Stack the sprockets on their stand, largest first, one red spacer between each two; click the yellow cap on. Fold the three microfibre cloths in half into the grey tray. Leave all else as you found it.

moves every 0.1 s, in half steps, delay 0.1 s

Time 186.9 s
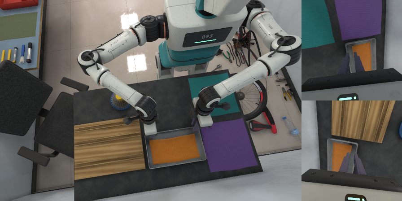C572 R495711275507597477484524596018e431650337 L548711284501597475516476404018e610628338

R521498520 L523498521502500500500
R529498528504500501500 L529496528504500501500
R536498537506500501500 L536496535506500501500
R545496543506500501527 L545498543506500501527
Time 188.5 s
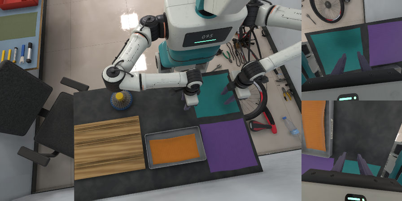C572 R541715318504600494483506598045e466644315 L594715327497600493516494402045e662624364

R562522557508500500500 L562522557508500500500
R557530552506500501500 L559532552508500502500
R543542539504500501500 L543544541
R528552526e536522493 L527550528504500499500
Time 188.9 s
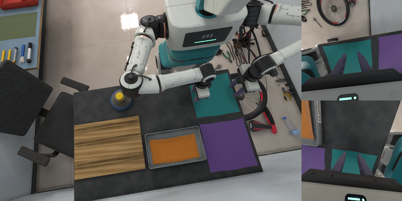C572 R554721329503600499483501599045e481647311 L607721338496600498516499401045e673631375

R514550513502500498500e519520496 L514548513e513536498
R507542505 L506542503e508534491
R504530501 L502532500
R500522500 L500522500
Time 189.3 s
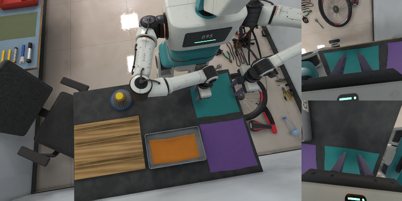C572 R557731332503600501484500599045e484652310 L610731341496600500516500401045e675637374

hold
hold
L500500500
R500500500
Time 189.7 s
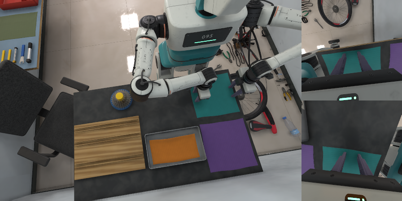C572 R557733332504600501483500599045e484652310 L610733341496600500516500401045e675638373

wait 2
R500504500 L500502502
R500510502 L499508504
R499512504 L499512504
R499512504 L500510502
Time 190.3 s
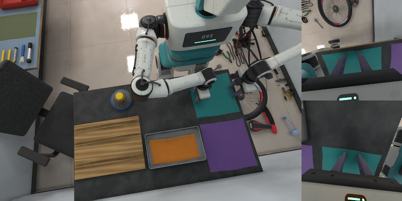C572 R557734332504600500483500599045e484653310 L610734342496600500516500401045e675638373

R500512502 L500508500
R500508500 L500506500
R500508500 L500506500
R500506500
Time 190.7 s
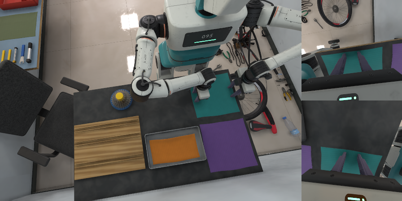C572 R557735333503600500483500599045e485654310 L610735342497600499516500401045e675639373

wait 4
R500504500500500500494 L500504500502500500494
hold
hold
hold
